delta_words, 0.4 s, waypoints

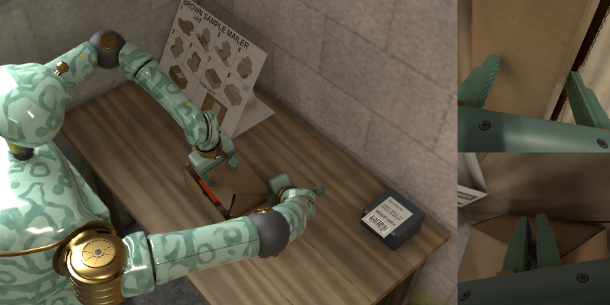R 79 1214 954, -24 63 74, 37 76 -53, 8. L -63 1143 953, 18 98 13, -82 22 -52, 72. Base. Camera 1283, -3 74 67, 100 4 0

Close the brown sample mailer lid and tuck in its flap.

R left 2 down 2 tipaway 0 open 1 L right 2 down 10 away 1 close 1 B500500500
